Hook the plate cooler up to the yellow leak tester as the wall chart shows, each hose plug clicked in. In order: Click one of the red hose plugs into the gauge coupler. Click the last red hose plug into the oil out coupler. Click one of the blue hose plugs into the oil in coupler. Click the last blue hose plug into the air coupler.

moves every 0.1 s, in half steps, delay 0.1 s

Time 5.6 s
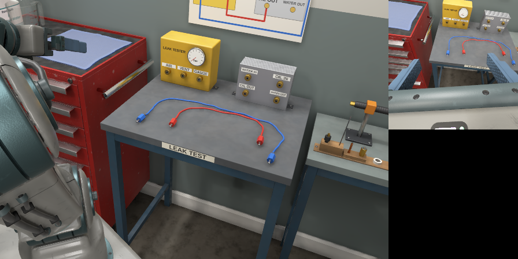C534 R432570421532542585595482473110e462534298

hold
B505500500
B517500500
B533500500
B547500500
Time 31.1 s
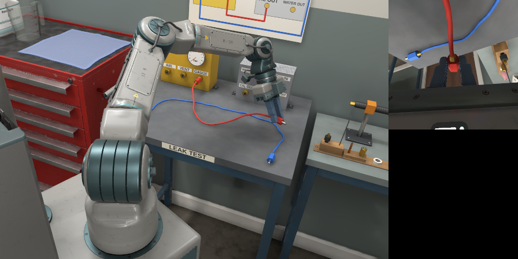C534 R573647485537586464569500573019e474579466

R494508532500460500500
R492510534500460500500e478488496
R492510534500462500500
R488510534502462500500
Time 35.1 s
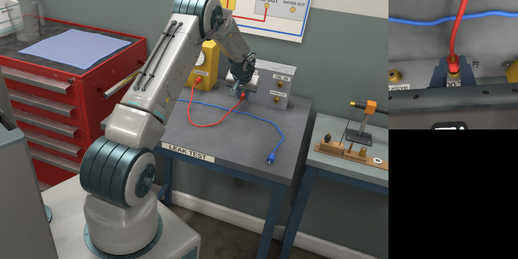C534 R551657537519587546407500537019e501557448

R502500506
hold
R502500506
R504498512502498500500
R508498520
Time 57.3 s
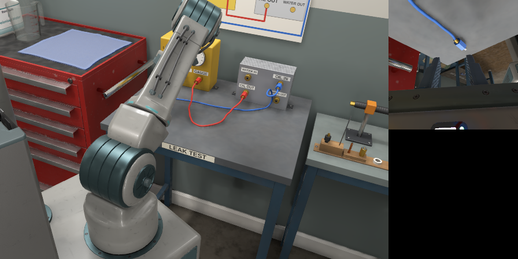C534 R468645515458585469559500419042e500561451

R484512498500462500500
R488514498500462500500
R490512496500462500500
R494510498500462500500
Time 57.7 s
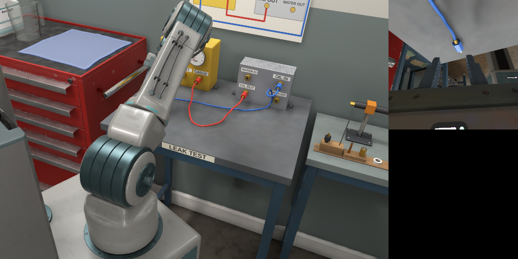C534 R465647514467585459577500437042e496566455

R498510498500464500500
R500506498500474500500
R502504498500484500500
R502502498500492500500
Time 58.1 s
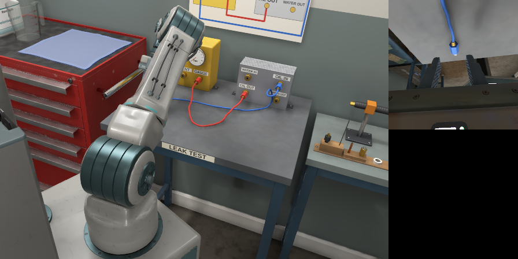C534 R465649514477585453590500456042e492570459

R500500500
hold
hold
R494514488
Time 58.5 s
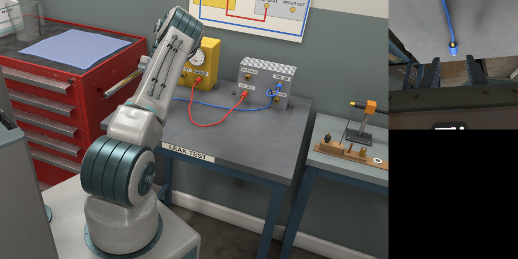C534 R465649514478585452591500458042e492571460

R488532476
R484546468
R484552466
R486550470
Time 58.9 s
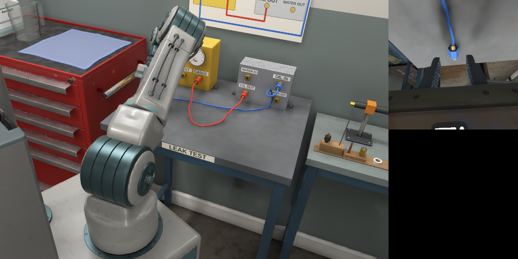C534 R462656509478585452591500458042e493570459

R490540476
R494528484
R496516490
R498508496
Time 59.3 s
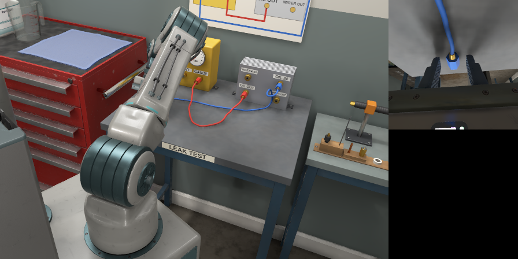C534 R460664504478585452591500458042e494570458

hold
R500500500500498500500
R500498500500498500460
R500498500500500500460
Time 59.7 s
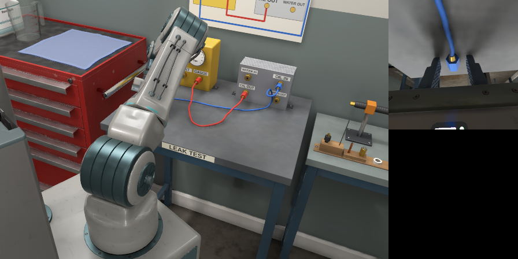C534 R460665504478585452591500459041e494570459

R500500500500500500473
hold
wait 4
R500492500500504500500
R500484502500508500500
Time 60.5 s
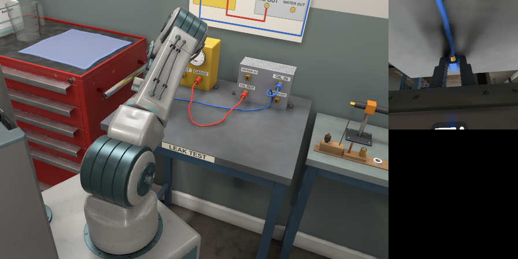C534 R460665504478585452591500458019e494570458

R500474504500516500500
R500468504500524500500
R500464506500530500500
R500462508500536502500
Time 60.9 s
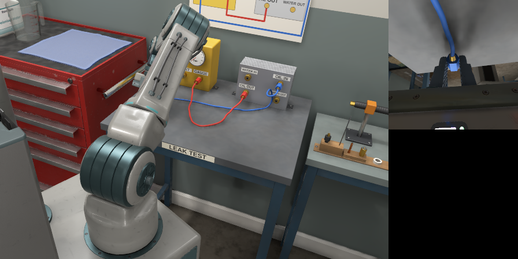C534 R460660505473585455586500448019e495567456

R498466510500538502500
R498470514500538500500
R498472514500538500500
R498476516500540500500
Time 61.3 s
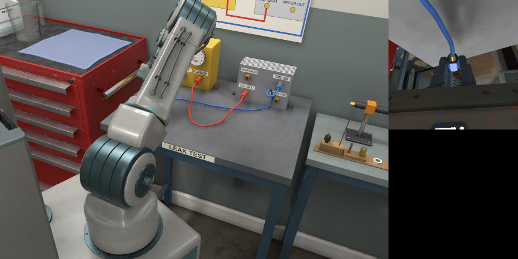C534 R459652507460585465566500425019e499559451

R500478518500540500500e500476482
R498482518498538500500
R498484522500538500500
R500488522500540500500
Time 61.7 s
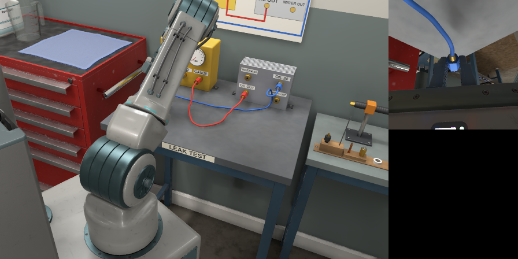C534 R459648511453585476544500410019e499556448

R500492524500540502500
R500496526500538502500
R500500528500538500500
R502502528500540500500
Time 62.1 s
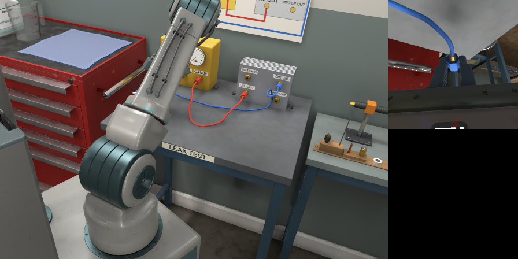C534 R459646516448585491516500401019e500553445

R502504530500540500500
R504504532500538500500
R502504532500538500500
R504504534500538500500
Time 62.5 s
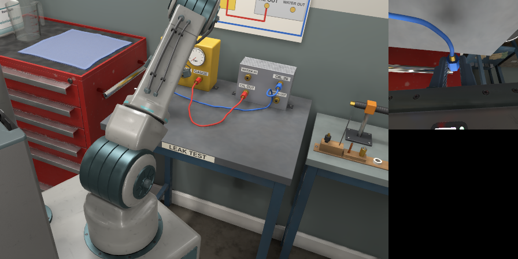C534 R459647523447585506487499401019e499551444

R508504536500540500500
R508506536500540500500
R508508536500538500500
R508508536500538500500
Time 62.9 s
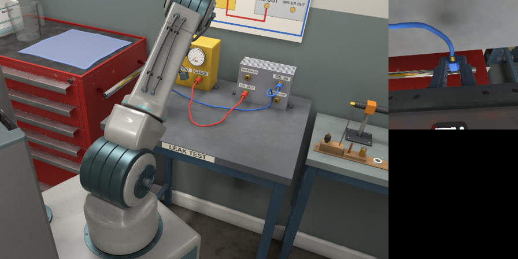C534 R461648530452585521458499409019e497550444

R510508536500540498500
R510506536500540500500
R510506536500538500500
R512508536500538500500
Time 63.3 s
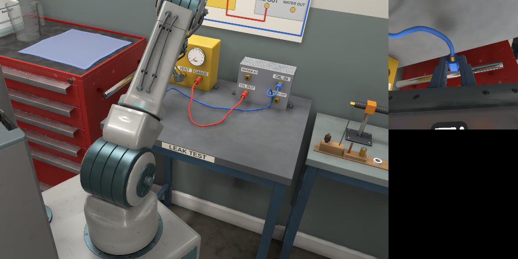C534 R463650539461585536431499427019e490549446

R512508534500540500500
R512506534500540500500
R512504534500538500500
R512504534500538500500
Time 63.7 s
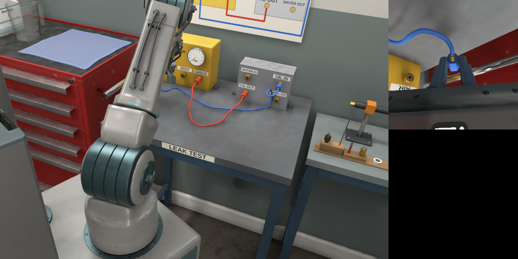C534 R466652547473585545413499450019e482550449

R512506532500540500500
R512504532500540500500
R510504528500538500500e426512514
R510504526500538500500e422514514
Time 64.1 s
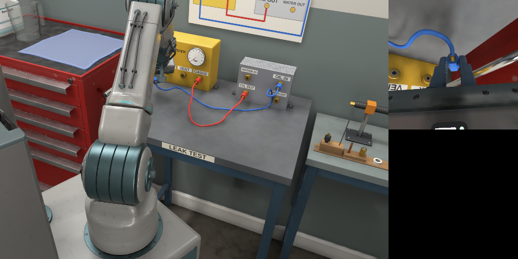C534 R468653553486585551403499474019e473551451

R508504522500540498500e426518512
R508504518498540498500e428524510
R508502516498540500500e428528508
R506502514500540500500e430530508
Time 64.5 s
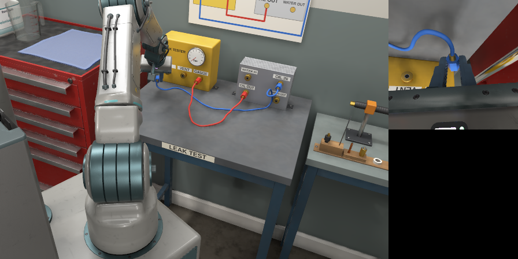C534 R470653559504585552400500507019e454557454

R504502510500538500500e434532506
R504502506500534500500e440534506
R502500506500524500500
R502500504500516500500
